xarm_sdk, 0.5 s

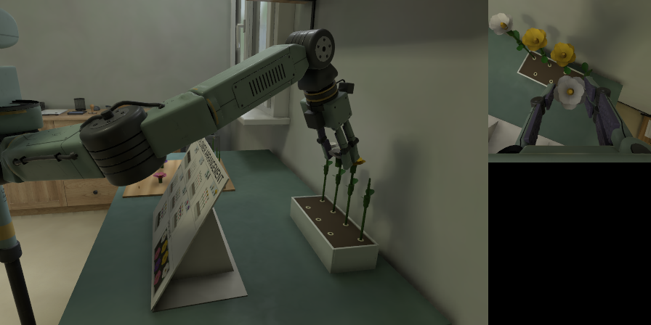R 914 -93 271, 44 17 -88, 40 -92 2, 48. Base. Camera 565 -708 465, 20 93 -31, 98 -21 2
arm.set_servo_cartesian([914.3, -93.4, 270.6, 178.8, -28.2, 24.0])
arm.set_gripper_position(343)
base.move(0.0, 0.0, 0.0)

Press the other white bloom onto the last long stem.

arm.set_servo_cartesian([940.7, -104.3, 267.3, 178.7, -28.6, 23.6])
arm.set_gripper_position(277)
base.move(0.0, 0.2, 0.0)
